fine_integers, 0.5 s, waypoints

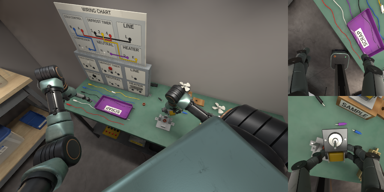R 347 -390 975, 6 -22 -97, -47 -87 17, 50, tips 0 -34 145, 12 33 147, -12 34 147. L 619 116 1078, 0 0 -100, 0 -100 0, 126, tips 0 75 145, 12 -74 147, -12 -74 147. Base. Camera 119 -41 1621, 53 -31 -79, -51 -86 0
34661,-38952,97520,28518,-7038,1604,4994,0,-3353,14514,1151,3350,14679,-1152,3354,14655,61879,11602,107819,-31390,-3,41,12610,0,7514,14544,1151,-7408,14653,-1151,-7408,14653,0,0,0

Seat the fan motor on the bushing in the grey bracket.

32986,-32830,98811,28348,-13260,418,3439,0,-872,13800,1151,1352,14183,-1152,1405,14203,61853,11656,107844,-31407,-4,27,12610,0,7516,14543,1151,-7410,14652,-1152,-7410,14652,-25,-8,-1
